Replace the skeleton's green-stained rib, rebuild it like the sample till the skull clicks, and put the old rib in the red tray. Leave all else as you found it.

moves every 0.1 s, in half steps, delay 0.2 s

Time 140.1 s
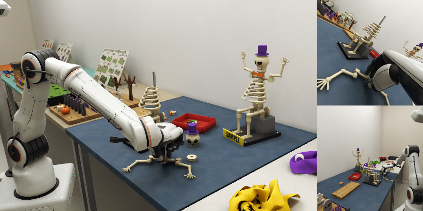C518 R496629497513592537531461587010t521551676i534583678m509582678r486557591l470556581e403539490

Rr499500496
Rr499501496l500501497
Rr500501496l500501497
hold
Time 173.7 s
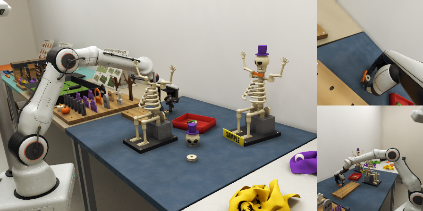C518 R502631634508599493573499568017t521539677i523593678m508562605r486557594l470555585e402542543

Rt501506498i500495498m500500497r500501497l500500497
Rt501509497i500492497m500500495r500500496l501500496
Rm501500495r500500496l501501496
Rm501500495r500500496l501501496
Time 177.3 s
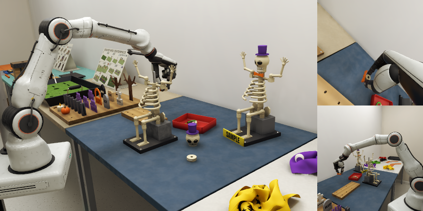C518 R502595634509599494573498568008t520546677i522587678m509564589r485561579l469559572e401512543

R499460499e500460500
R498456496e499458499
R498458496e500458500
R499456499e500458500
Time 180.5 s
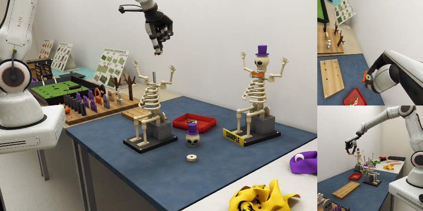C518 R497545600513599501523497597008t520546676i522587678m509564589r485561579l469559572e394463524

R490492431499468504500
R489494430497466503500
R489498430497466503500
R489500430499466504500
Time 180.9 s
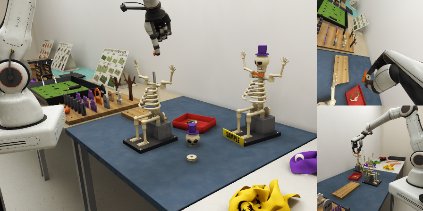C518 R495544583513599504494497600008t520546676i522587678m509564589r485561579l469559572e396464520

R490500431497466506500
R492502430496466504500
R490506431497468503500
R490510431497466503500
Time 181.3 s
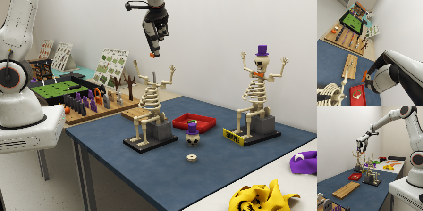C518 R493544569512599506469498595008t520546676i522587678m509564589r485561579l469559572e400465517

R489512432496468504500
R491520442497474506500
R493528455499480504500
R495530473497490503500
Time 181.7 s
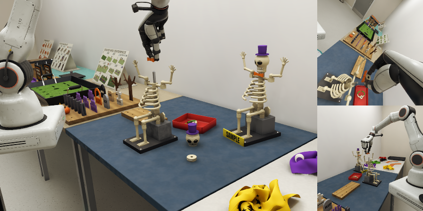C518 R491548556510599509449497586008t520546676i522587678m509564589r485561579l469559572e404467515

R497526489
R497512497
hold
hold
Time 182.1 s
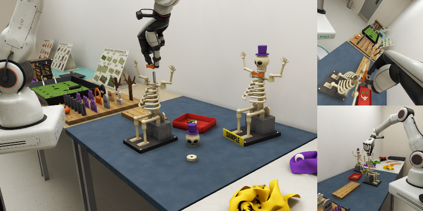C518 R491552553508599508447498585008t520546676i522587678m509564589r485561579l469559572e407468515

hold
R499500499
hold
hold
hold
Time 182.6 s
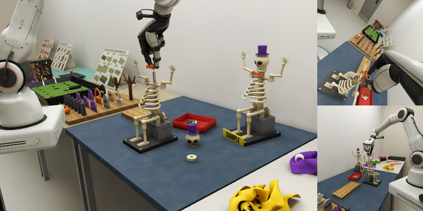C518 R491552553508599508447498585008t520546676i522587678m509564589r485561579l469559572e407468515

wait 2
R499500501499500501500
R500504503499500504500
R500506503
R500506500
R499506499
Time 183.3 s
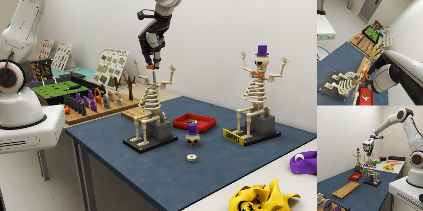C518 R491554554506600507447497585008t520546676i522587678m509564589r485561579l469559572e409469515

R497508497
R497508497
R497508500
R497508500
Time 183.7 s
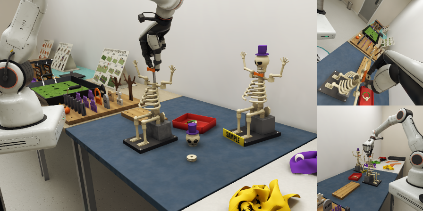C518 R492556554506600507447497585008t520546676i522587678m509564589r485561579l469559572e409469515

R497508497
R497504497
hold
hold
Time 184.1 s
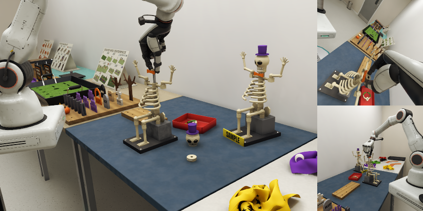C518 R491557554506600507447497585008t520546676i522587678m509564589r485561579l469559572e409469515

R499504499
R499512499
R499522499
R499526499t500507498i501491497
R497524497
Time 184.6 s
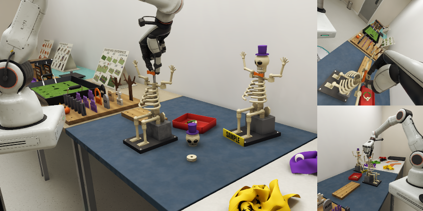C518 R492560554506600507447497585007t520546676i522587678m509564589r485561579l469559572e410470515

R496522499
R499516499
R499512499
R497508497
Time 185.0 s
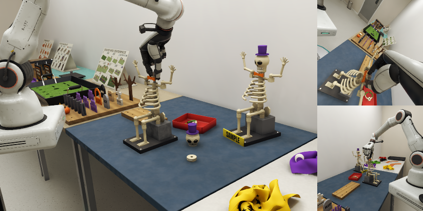C518 R491565554506600507447497585008t520546676i522586678m509564589r485561579l469559572e412470516

R497506497
hold
R499500499
hold
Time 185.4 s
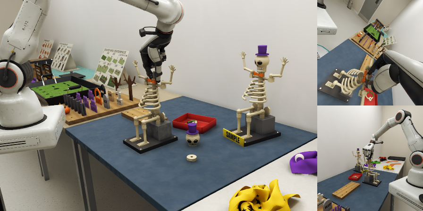C518 R491567554506600507447497585008t520546676i522586678m509564589r485561579l469559572e412471515

hold
Rt501506499i501494499
Rt500502500i500498500
Rt500499500i500501500
Rt500499500
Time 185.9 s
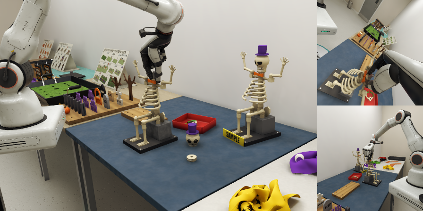C518 R492567554506600507447497585009t520546677i522587678m509564589r485561579l469559572e412471516

Rt500498499i500501499
Rt500497500i500502500
Rt500495500i499505500m500499502r500499502l500499502
Rt501496500i499505500m500500503r500500505
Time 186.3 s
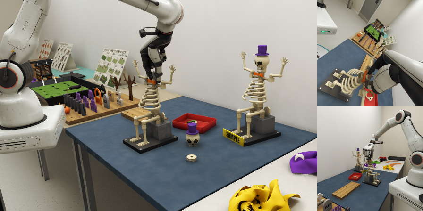C518 R492567554506600507447497585011t520544676i522589678m509564589r485561579l469559572e412471516

Ri499503500m500498510r500499506l501497507
Rm500499506r501495506l501499504
Rt501499500m499499510r500497507l501498507
Rm499500507r500500505l501499506
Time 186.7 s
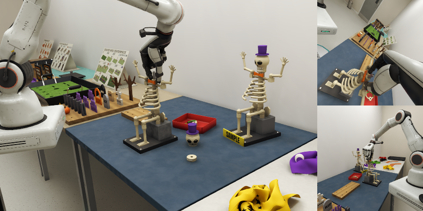C518 R492567554506600507447497585017t520540676i521594678m509562597r486557587l469557578e412471516

R499496499m499500507r500501505
R499490499r500500503
R497480497m500501502l501500501
R496462499r500499501
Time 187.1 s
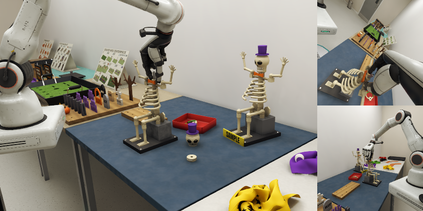C518 R492566554506600507447497585017t521539676i521594678m509561604r486558593l469556584e412471515

R499446499500502500500
R500430500499506501500r500500501l500500501
R499422499497512503500
R501422499497522503500
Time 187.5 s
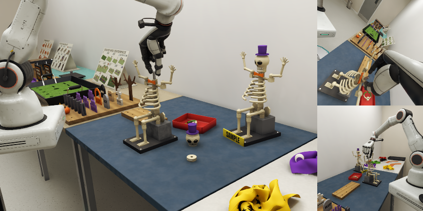C518 R491556554506600507449497586017t521539676i522594678m509562605r486557593l470556584e409469515

R505422494496530504500
R509432487495534506500
R512444478496534507500i501500500m499500500
R513460471497534506500
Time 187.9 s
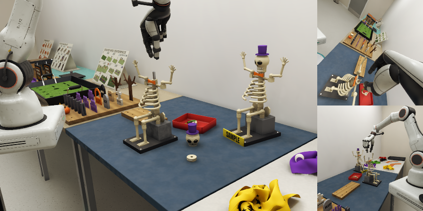C518 R493538552503600502471499596017t521539676i522594678m509562605r486557594l470556585e403466514

R512476470497532503500
R505488480499518501500
hold
hold
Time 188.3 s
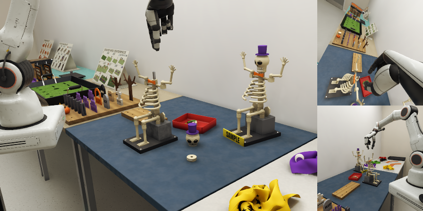C518 R495533547500600500489500599017t521539676i523594678m508562605r486557594l470556585e401465512

hold
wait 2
R499500499
hold
R497500500500502500500
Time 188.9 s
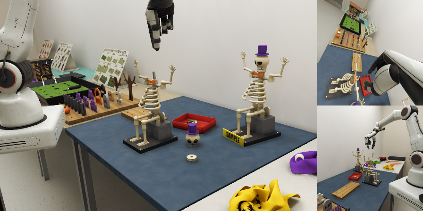C518 R495533547500600500488500599017t521539676i523594678m508562605r486557594l470556585e401465512

hold
Rm499500500
hold
R497498497t500498501i500503501m499500502
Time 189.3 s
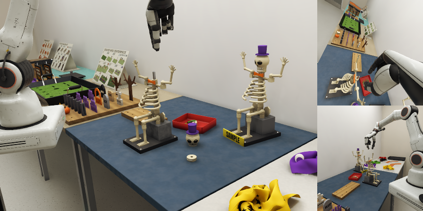C518 R495534547500600500489500599017t521539676i523594678m507562605r486557594l470556585e401465512

Rt500487503i502515503m499501512
Rt500468503i502535503m497518547
Rt500455500i507540500m498558567
Rt501462497i510537496m499576557
Rt501475495i510522495m499562524
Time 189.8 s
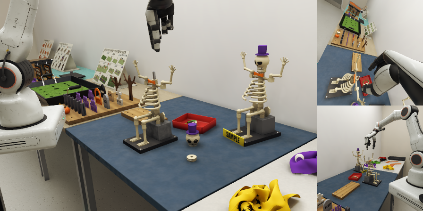C518 R495534547500600500489500599091t521502679i528632681m504595667r486557594l470556585e401465512

Rt500489497i505511497m503536503
Rm503516499
hold
Rt500499500i500504499
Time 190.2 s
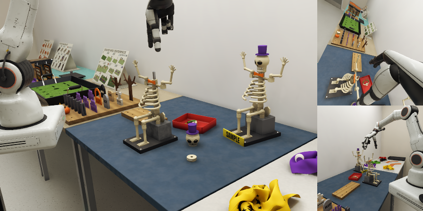C518 R495534547500600500489500599136t521485675i535645678m508648678r486557594l470556585e401465512

hold
Ri499503499
hold
hold
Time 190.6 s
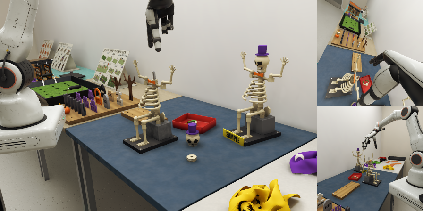C518 R495534547500600500489500599136t521484675i534649677m508649678r486557594l470556585e401465512

hold
R515498490t500509502i500497501m501496500
R536500476500506500500t500515502i500491501m501491500
R559514460500518500500t500516501i500489501m500488500
R572530446500528500500t500511500i500489500m500488500
R571542438501534499500t500509499i500490499m500488500
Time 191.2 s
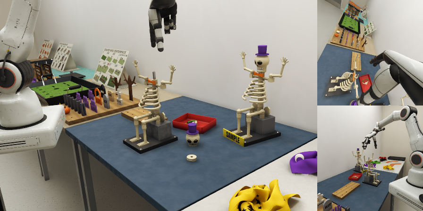C518 R503535542500600500496500600121t521498677i534639679m509640678r486557594l470556585e407468511

R565550432500536497500t500512500i500489500m500488500
R554556430498536496500t500513500i500489500m500488500
R544564432498536496500t500513500i500488500m500488500
R530572432498536496500t500510500i500489500m500488500
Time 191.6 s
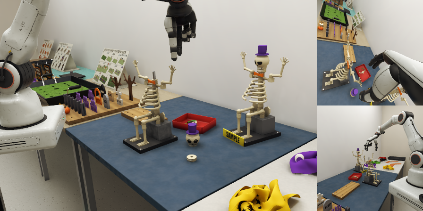C518 R516544530498600501518500598097t521509677i534628678m509627678r486557594l470556585e414472506

R520580431498536496500t500509500i500488500m500488500
R510582436498534496500t500509500i500488500m500488500
R502586442498534496500t500508500i500488500m500488500
R492590449498534496500t500508500i500494500m500495500
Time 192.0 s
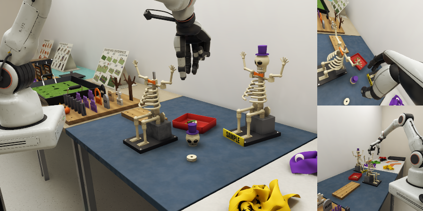C518 R523561515498600500544500590069t521522677i534613678m509612678r486557594l470556585e415473502

R488594454498536496500t500502500i500495500m500495500
R486596462498536496500t500502500i500496500
R483602468497534497500i500498500m500498500
R485602478497530497500t500505499i500497499m500497499r500500497l501500497
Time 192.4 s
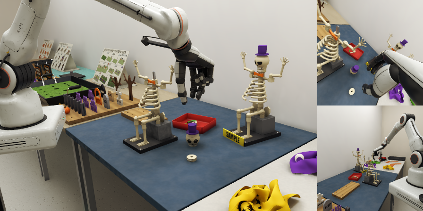C518 R522584503499600501569500572051t521530677i534602678m509602678r486557594l470556585e415473499

R488600483497526497500t500501500i500499500m500499500r500499500l501500500
R491588492497516497500t500503500i500497500m500498500r500500499l500500499
R494570497t500499500i500501500m500501500r500500502l500500501
R494548500i500501500m500501500
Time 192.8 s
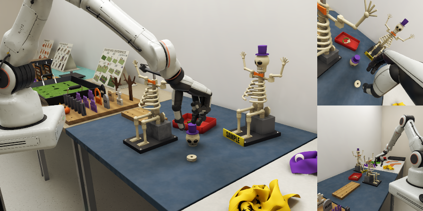C518 R521604499499600501581500559047t521532676i533600678m509600678r486557593l470556584e419477497

R494526500t500499500r500500501
R497510500
R499502501
hold
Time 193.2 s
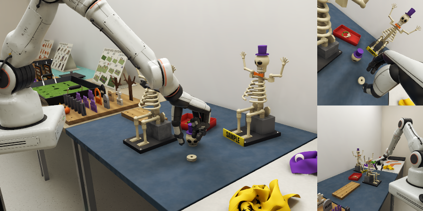C518 R520613499500600500581500558048t521532676i534601678m509601678r486557594l470556584e423479496

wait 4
R499498501
hold
hold
hold
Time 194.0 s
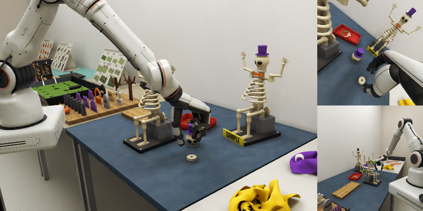C518 R521613499500600500581500558048t521532676i534601678m509601678r486557594l470556584e423479496

R501514501
R506532503
R506546503
R504550501
R501550501501500499500
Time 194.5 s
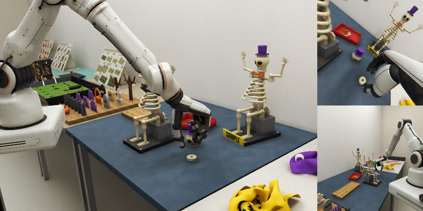C518 R522618500500600500581500558048t521532676i534601678m509601678r486557594l470556584e427483496

R499544501
R497532500
R497518500
R499508499
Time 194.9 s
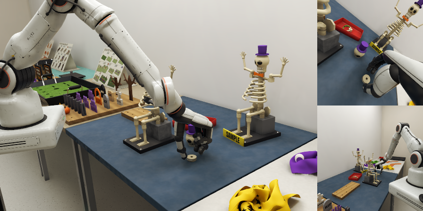C518 R522629500500600500581500558048t521532676i534601678m509601678r486557594l470556584e432488494

hold
hold
R499498501
Rt500503500i500498500m500498500
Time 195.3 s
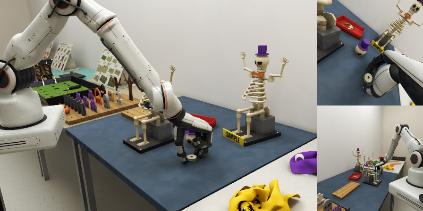C518 R522631500500600500581500558048t521532676i534601678m509601678r486557594l470556584e432489494

Rt500508500i500492500m500492500
Rt500512500i500488500m500488500
Rt500511500i500488500m500488500
Rt500501500i500499500m500499500
Rt500504498i500500499m500500498r500500497l500500498
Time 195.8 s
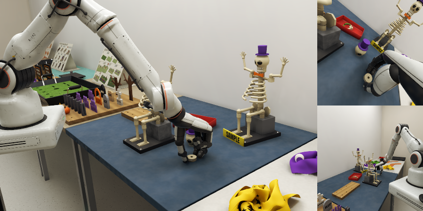C518 R522631500500600500581500558030t521540677i534592678m509592678r486557594l470556584e432489494

Rt501509497i499499498m500498498r500500496l501500496
Rt501508498i499497499r500500496l501501496
Ri499496499m500496499r500500496l501501496
Rr500500496l501501496
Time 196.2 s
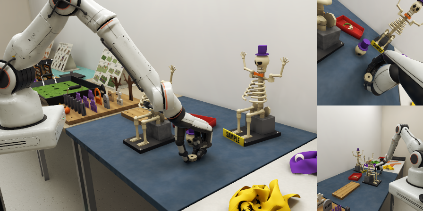C518 R522631500500600500581500558029t522542676i534592677m509592677r486557590l470556581e432489494

Rr500500496
Rt500507499r500501496l500501497
Rr500501496l500501497
hold
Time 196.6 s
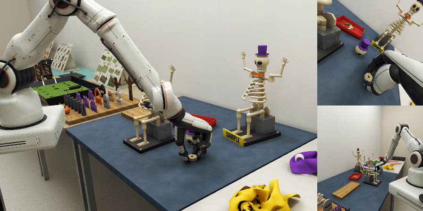C518 R522631500500600500581500558029t522542676i533592678m509592677r486557586l470557577e432489494

Rr499501497l500501497
R497496500
R497492500r499502498l500501498
R500486500
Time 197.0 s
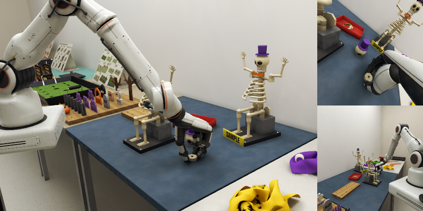C518 R522631500500600500581500558029t521542676i533592678m509592677r486558582l469558574e432489494

R500484500
R497484500r500502498
R497484500
R499488499
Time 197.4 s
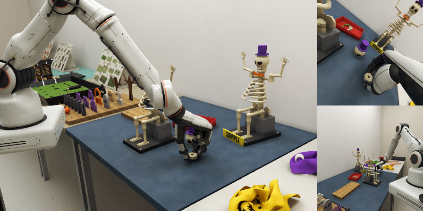C518 R522628500500600500581500558029t521542676i533592678m509592677r486559581l469559573e431487495

R497492500
hold
R499498501
hold
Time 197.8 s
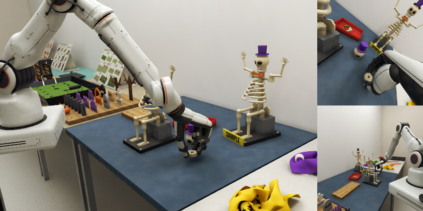C518 R522626500501600500581499558029t521542676i533592678m509592677r486561579l469559572e430486495

hold
R496476499
R490452499
R477428498
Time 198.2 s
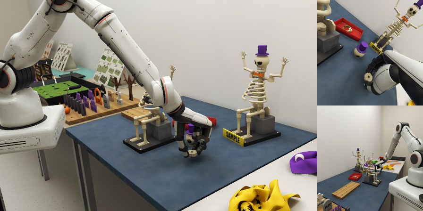C518 R522625500500600500581500558029t521542676i533592678m509592677r486561579l469559572e429486495

R460414499
R446408502
R438414508500500503500
R434418512
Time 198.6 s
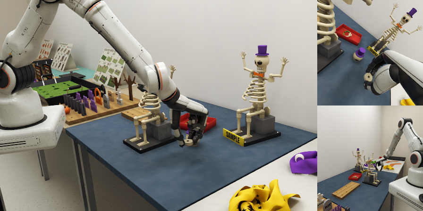C518 R514607500502600500582499558029t521542676i533592678m509592677r486561579l469559572e416474498

R431420518
R432422527
R433426534
R435426541
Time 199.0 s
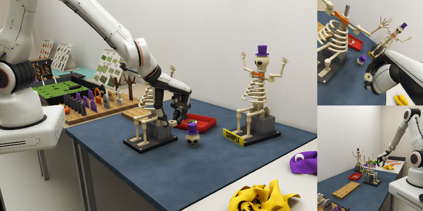C518 R502592503502600500582499558029t521542676i533592678m509592677r486561579l469559572e396463503

R438426549
R447428557
R454430561
R463432569
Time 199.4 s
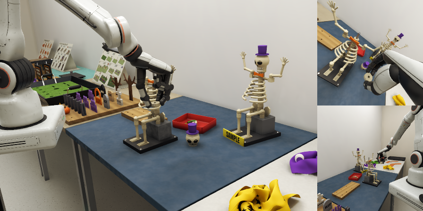C518 R487574515501600500582499558029t521542676i533592678m509592677r486561579l469559572e374459510

R473434576500500503500
R488438584
R502442589
R519452588
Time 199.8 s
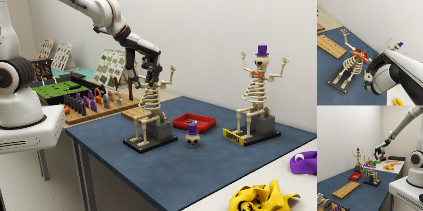C518 R481561529501600499582500558029t521542676i533592678m509592677r486561579l469559572e360459511

R532460587
R538478574
R537492554
R525504529
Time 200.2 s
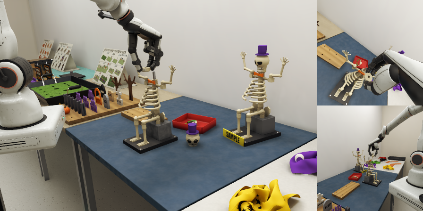C518 R486551548499600499582501558029t521542676i533592678m509592677r486561579l469559572e365458511

R510512510
hold
R500502497
hold
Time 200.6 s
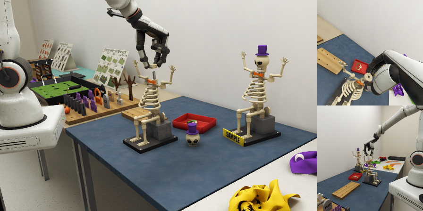C518 R490553554499600499581501558029t521542676i533592678m509592677r486561579l469559572e370458512

R499500499501500499500
hold
hold
hold
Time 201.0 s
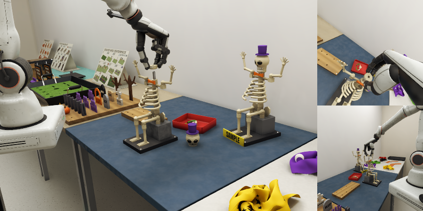C518 R490553554500600500582500558029t521542676i533592678m509592677r486561579l469559572e369458512

hold
hold
R500498497
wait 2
R499500499
hold
